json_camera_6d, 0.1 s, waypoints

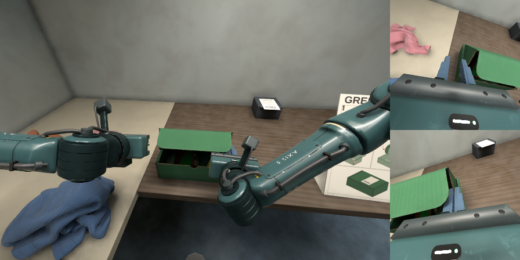R 103 59 486, 12 -32 94, 99 11 -9, 2. L -156 29 459, 6 -6 100, 100 2 -6, 25. Base. Head 0 36. Camera 455, 0 -81 -59
{"right": {"position": [0.103, 0.059, 0.486], "rotation": [0.072, -0.941, -0.331, 0.990, 0.107, -0.089], "gripper": 0.002}, "left": {"position": [-0.156, 0.029, 0.459], "rotation": [0.017, -0.998, -0.058, 0.998, 0.021, -0.061], "gripper": 0.025}, "base": [0.000, 0.000, 0.000], "head": [0.002, 0.627]}

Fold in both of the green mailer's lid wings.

{"right": {"position": [0.103, 0.059, 0.486], "rotation": [0.072, -0.940, -0.333, 0.990, 0.109, -0.093], "gripper": 0.000}, "left": {"position": [-0.156, -0.001, 0.450], "rotation": [0.059, -0.992, 0.114, 0.996, 0.052, -0.070], "gripper": 0.030}, "base": [0.000, 0.000, 0.000], "head": [0.011, 0.630]}
